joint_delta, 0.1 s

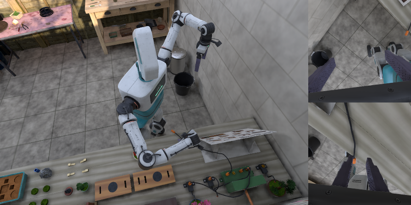R joints 84 39 -97 97 110 -78 71, 382 -113 103, -35 26 -90, -33 -93 -15, 34. L joints 0 129 33 109 -41 102 -144, 309 314 442, 0 0 -100, 0 -100 0, 128. Torso joints 396. Base. Camera 495 -592 1273, -31 47 -83, 87 48 -6

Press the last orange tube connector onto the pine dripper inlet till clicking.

R467443478456553496543500 L500500500500500500500500 B500500500
